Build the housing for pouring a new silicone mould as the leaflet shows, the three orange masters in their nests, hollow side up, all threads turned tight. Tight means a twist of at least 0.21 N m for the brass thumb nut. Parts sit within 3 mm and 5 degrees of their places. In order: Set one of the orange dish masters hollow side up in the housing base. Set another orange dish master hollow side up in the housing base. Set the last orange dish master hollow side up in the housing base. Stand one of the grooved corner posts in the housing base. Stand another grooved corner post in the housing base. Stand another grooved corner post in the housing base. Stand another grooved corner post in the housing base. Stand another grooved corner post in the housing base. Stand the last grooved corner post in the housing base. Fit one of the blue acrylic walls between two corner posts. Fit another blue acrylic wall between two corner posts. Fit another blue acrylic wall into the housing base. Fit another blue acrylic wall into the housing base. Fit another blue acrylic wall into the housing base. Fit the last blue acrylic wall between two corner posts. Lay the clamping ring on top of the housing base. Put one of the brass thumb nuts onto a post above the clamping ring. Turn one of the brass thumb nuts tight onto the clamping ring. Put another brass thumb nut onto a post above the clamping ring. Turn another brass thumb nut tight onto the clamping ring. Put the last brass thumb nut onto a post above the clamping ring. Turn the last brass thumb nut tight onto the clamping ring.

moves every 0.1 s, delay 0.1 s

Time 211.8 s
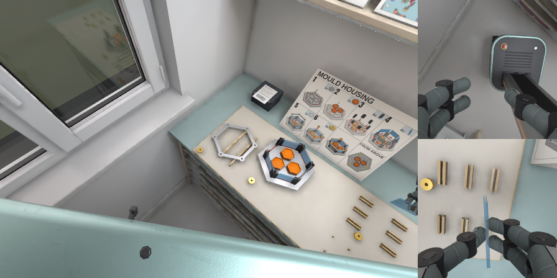C559 R659666289501600501550499586000t500491645i512507646m488507646e627586219 L441680262500600500599500484038t500528646i512473647m488473647e428601186

R453499533501482501500
R453499532501482500500
R453499532500482500500
R452499533500482500500
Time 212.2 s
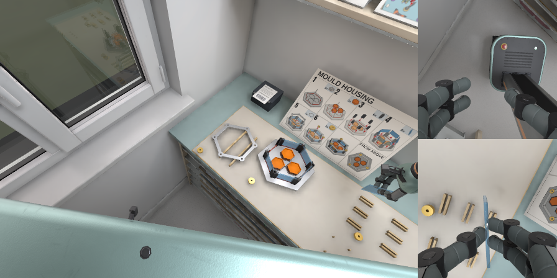C559 R639666303500600501526499597000t500491645i512507646m488507646e618601226 L441680262500600500599500484038t500528646i512473647m488473647e428601186

R452499533500482500500
R453499532501482500500
R453499532501482500500
R452499533500482500500
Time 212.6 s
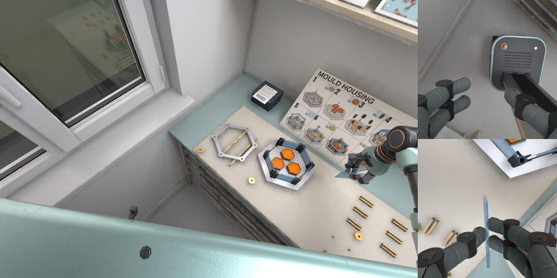C559 R620666317500600502500498600000t500491645i512507646m488507646e603614238 L441680262500600500599500484038t500528646i512473647m488473647e428601186

R452499533500482500500
R452500533501481500500
R454500531501482500500
R453499532500482500500
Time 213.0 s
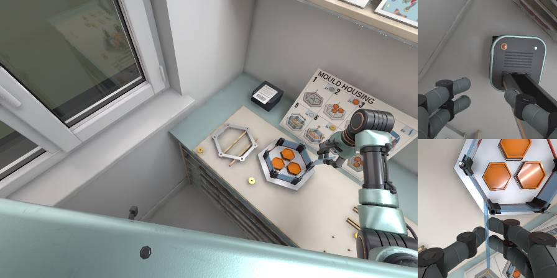C559 R600666331499600502473497596000t500491645i512507646m488507646e585620253 L441680262500600500599500484038t500528646i512473647m488473647e428601186

R453499532500482500500
R453499532501482500500
R453500532501482500500
R456501530501483500500
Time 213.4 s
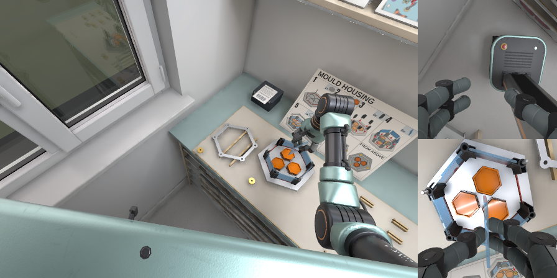C559 R581666345498600502449497586000t500491645i512507646m488507646e568619266 L441680262500600500599500484038t500528646i512473647m488473647e428601186

R462505525501486500500
R473511518501490500500
R484516510501493500500
R494517503
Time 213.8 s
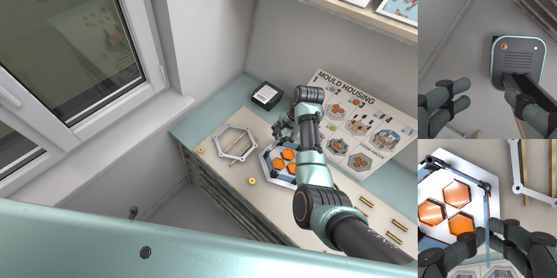C559 R569671354498600503435497576000t500491645i512507646m488507646e560615273 L441680262500600500599500484038t500528646i512473647m488473647e429601186

R499514499
R501507498
hold
hold
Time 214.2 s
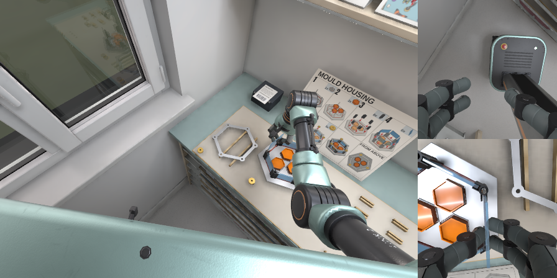C559 R568675354498600503435496576000t500491645i512507646m488507646e559615273 L441680262500600500599500484038t500528646i512473647m488473647e428601186

hold
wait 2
R501499498
hold
R501499499
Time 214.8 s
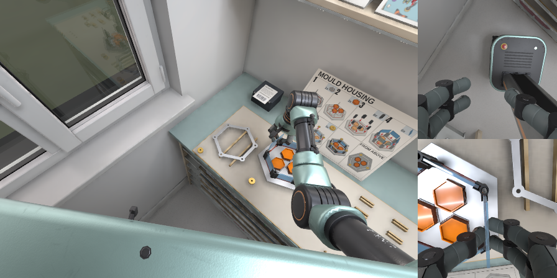C559 R568675354498600503435496576000t500491645i512507646m488507646e559616273 L441680262500600500599500484038t500528646i512473647m488473647e428601186

hold
hold
hold
R501501499500500501500
R501504499500499502500
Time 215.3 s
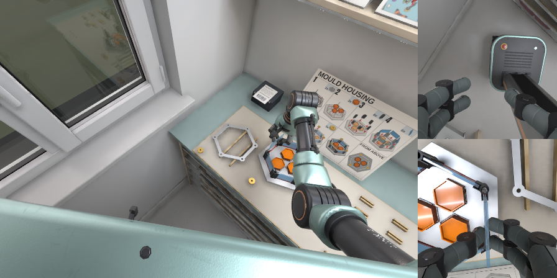C559 R569675354497600503435496576000t500491645i512507646m488507646e560615273 L441680262500600500599500484038t500528646i512473647m488473647e428601186

R501505500
R500504500
R500504499
R500504499
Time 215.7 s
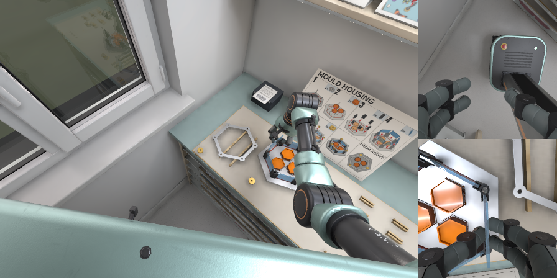C559 R569678354496600503434495575000t500491645i512507646m488507646e560615274 L441680262500600500599500484038t500528646i512473647m488473647e428601186

R500505499
R500504499
R500504499
R500504499
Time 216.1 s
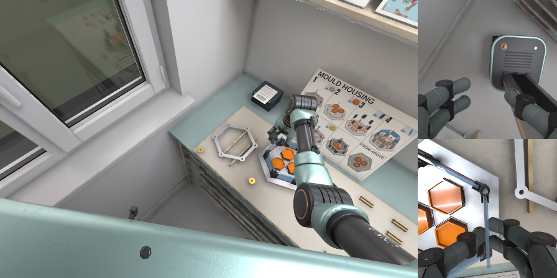C559 R569680354496600503434495575000t500491645i512507646m488507646e561615274 L441680262500600500599500484038t500528646i512473647m488473647e428601186

R500504499
R500505499
R500505499
R500504499
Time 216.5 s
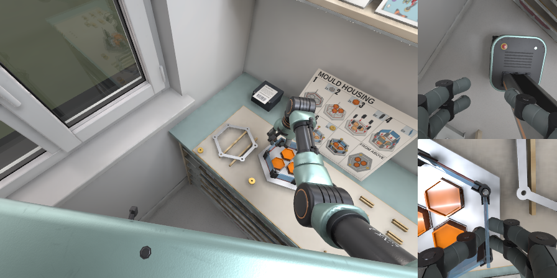C559 R569682354496600503434495575000t500491645i512507646m488507646e561615274 L441680262500600500599500484038t500528646i512473647m488473647e428601186

R500504499
R500504499
R500504499
R500504499
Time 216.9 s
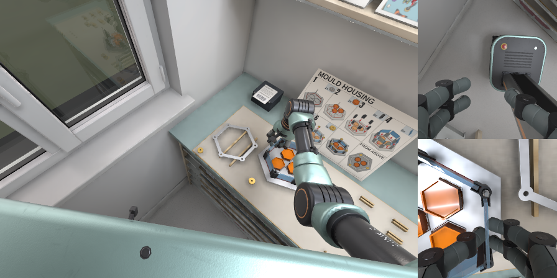C559 R569685354496600503434495575000t500491645i512507646m488507646e561615274 L441680262500600500599500484038t500528646i512473647m488473647e428601186

R500505499
R500505499
R500504499
R500504499
